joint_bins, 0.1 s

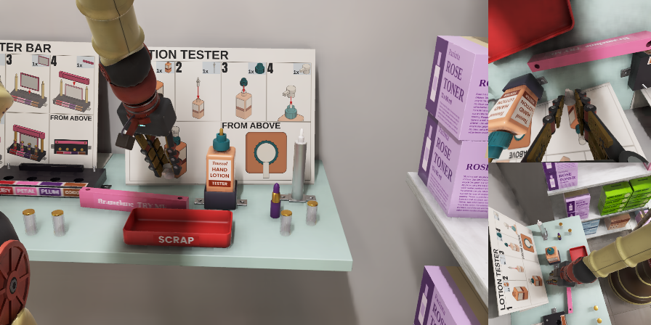R joints -7 19 37 82 -37 15 52, 759 42 74, 50 -10 -86, 20 98 0, 24. Torso joints 267. Camera -195 -224 487, 92 10 -38, 12 -99 2

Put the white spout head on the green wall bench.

128 129 131 125 125 127 130 0 128
